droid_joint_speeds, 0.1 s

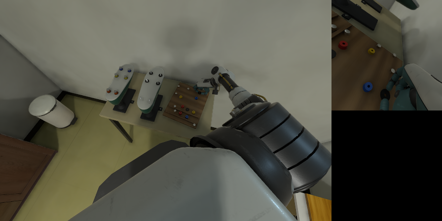R joints 7 45 58 82 -54 -67, 380 -535 33, 1 0 -100, 89 46 1, 9, tips 18 29 107, 18 63 109, 7 44 65, -10 41 58, -22 40 53. Torso joints 441. Base. Head -33 61. Camera 46 -43 785, 40 -26 -88, -54 -84 0

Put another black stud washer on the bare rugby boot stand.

[-0.48, 0.12, 1.10, -0.21, 0.00, 0.58, 1.00, 0.000, 0.000, 0.000, 0.000, 0.000, 0.000, 0.000, 0.000, 0.000, 0.000, 0.000, 0.000, 0.000, 0.000, 0.000, 0.000, 0.000, 0.000, 0.00, 0.00, 0.00]
